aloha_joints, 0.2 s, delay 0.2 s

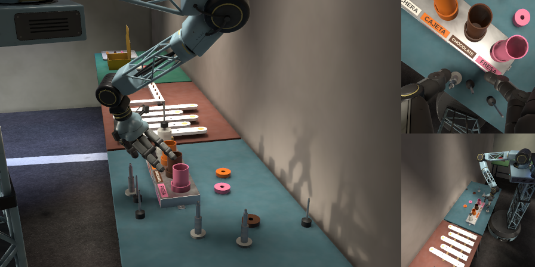R joints 21 99 32 131 -163 69 -150, 404 168 930, 36 9 -93, 34 -94 4, 64, tips 0 -45 176, 30 124 157, 0 42 178, -30 124 157. Torso joints 935. Camera -91 -1154 1576, 44 81 -37, 88 -48 1
[0.372, 1.722, 0.553, 2.282, -2.845, 1.203, -2.626, 0.42, 0.000, -0.045, 0.176, 0.030, 0.124, 0.157, 0.000, 0.042, 0.178, -0.030, 0.124, 0.157, 0.935]

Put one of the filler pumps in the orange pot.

[0.262, 1.743, 0.537, 2.290, -2.845, 1.246, -2.553, 0.42, 0.000, -0.046, 0.176, 0.030, 0.124, 0.157, 0.000, 0.043, 0.178, -0.030, 0.124, 0.157, 0.936]
